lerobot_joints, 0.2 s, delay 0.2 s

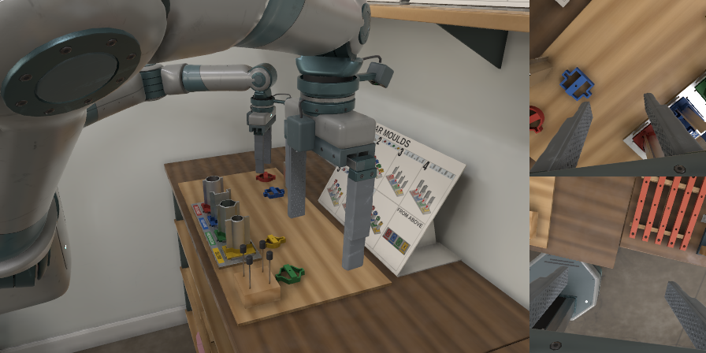R joints -14 132 28 117 -50 79 -142, 455 -361 342, 0 0 -100, 0 -100 0, 128. L joints 95 44 -91 85 94 -93 1, 676 315 149, -1 -1 -100, -64 -77 2, 69. Torso joints 669. Base. Camera 187 -776 638, 38 83 -41, 91 -42 -2
{"right_j1.pos": -14.4, "right_j2.pos": 131.7, "right_j3.pos": 27.6, "right_j4.pos": 116.5, "right_j5.pos": -50.3, "right_j6.pos": 79.2, "right_j7.pos": -141.7, "right_grip.pos": 100, "left_j1.pos": 94.7, "left_j2.pos": 43.9, "left_j3.pos": -90.7, "left_j4.pos": 84.8, "left_j5.pos": 94.0, "left_j6.pos": -93.0, "left_j7.pos": 1.1, "left_grip.pos": 54, "t1.pos": 668.8, "forward.pos": 0.0, "left.pos": 0.0, "turn_left.pos": 0.0}

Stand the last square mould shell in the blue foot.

{"right_j1.pos": -14.4, "right_j2.pos": 131.7, "right_j3.pos": 27.5, "right_j4.pos": 116.6, "right_j5.pos": -50.3, "right_j6.pos": 79.1, "right_j7.pos": -141.7, "right_grip.pos": 100, "left_j1.pos": 93.9, "left_j2.pos": 36.0, "left_j3.pos": -92.5, "left_j4.pos": 56.8, "left_j5.pos": 92.5, "left_j6.pos": -91.2, "left_j7.pos": 11.3, "left_grip.pos": 54, "t1.pos": 669.4, "forward.pos": 0.1, "left.pos": -0.2, "turn_left.pos": 0.0}
